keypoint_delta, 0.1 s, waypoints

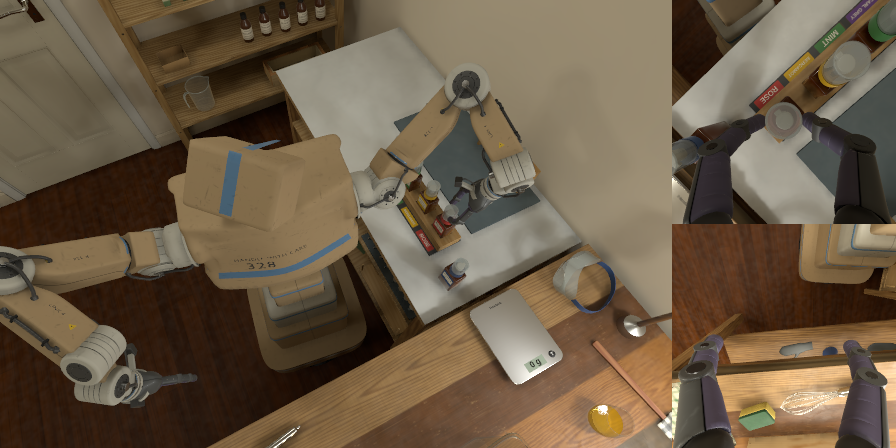R -421 960 37, 0 100 0, 95 0 31, 126, tips 0 -74 146, 0 74 147. L 325 972 508, -36 93 10, 24 -1 97, 37, tips 0 27 146, 0 -27 147. Base. Camera 1145, -1 90 43, 100 1 0

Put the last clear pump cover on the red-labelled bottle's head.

R499500500500500500500500500 L500487499502501508496499486t500506500i500494500 B501500500
